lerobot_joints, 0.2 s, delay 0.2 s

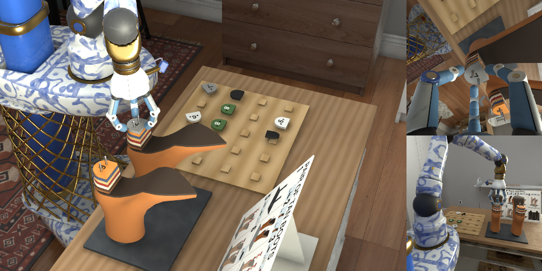R joints -1 20 -59 106 22 64 -2, 364 -299 249, 2 1 -100, 45 -89 0, 46, tips 0 -30 146, 27 16 147, -27 15 146. Torso joints 445. Base. Camera 882 -1193 1100, -27 70 -66, 94 35 -2
{"j1.pos": -1.3, "j2.pos": 20.2, "j3.pos": -59.2, "j4.pos": 106.4, "j5.pos": 21.7, "j6.pos": 63.7, "j7.pos": -2.5, "grip.pos": 32, "thumb_x.pos": 0.0, "thumb_y.pos": -29.7, "thumb_z.pos": 146.4, "index_x.pos": 27.3, "index_y.pos": 15.7, "index_z.pos": 146.6, "middle_x.pos": -27.0, "middle_y.pos": 15.5, "middle_z.pos": 145.9, "t1.pos": 445.1, "forward.pos": 0.0, "left.pos": 0.0, "turn_left.pos": 0.0}

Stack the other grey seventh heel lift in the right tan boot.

{"j1.pos": -12.9, "j2.pos": 14.9, "j3.pos": -63.6, "j4.pos": 102.1, "j5.pos": 16.3, "j6.pos": 70.8, "j7.pos": 9.9, "grip.pos": 36, "thumb_x.pos": 0.0, "thumb_y.pos": -33.3, "thumb_z.pos": 146.4, "index_x.pos": 28.9, "index_y.pos": 17.0, "index_z.pos": 146.5, "middle_x.pos": -28.6, "middle_y.pos": 16.7, "middle_z.pos": 145.9, "t1.pos": 444.6, "forward.pos": 0.0, "left.pos": 0.0, "turn_left.pos": 0.0}
